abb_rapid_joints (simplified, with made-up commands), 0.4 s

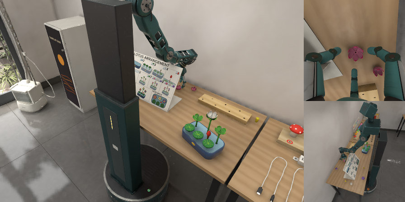R joints 12 26 54 25 -111 40, 456 -34 50, 0 0 -100, 65 -76 0, 77, tips 0 -47 152, 41 23 152, -41 24 152. Torso joints 820. Base. Camera -657 -674 845, 62 50 -61, 63 -77 1
MoveAbsJ [11.7,25.6,54.3,24.9,-111.4,40.4], v10, fine, tool0;
g_MoveTo 77.3;
Set_thumb [0.0,-46.9,152.0];
Set_index [40.5,23.4,152.4];
Set_middle [-40.8,23.6,152.3];
Set_torso [819.6];
Set_base [0.0,0.0,0.0];

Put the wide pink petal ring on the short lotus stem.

MoveAbsJ [11.9,27.5,47.9,24.2,-107.4,38.4], v80, fine, tool0;
g_MoveTo 56.9;
Set_thumb [0.0,-34.7,152.0];
Set_index [30.4,17.3,152.4];
Set_middle [-30.7,17.5,152.3];
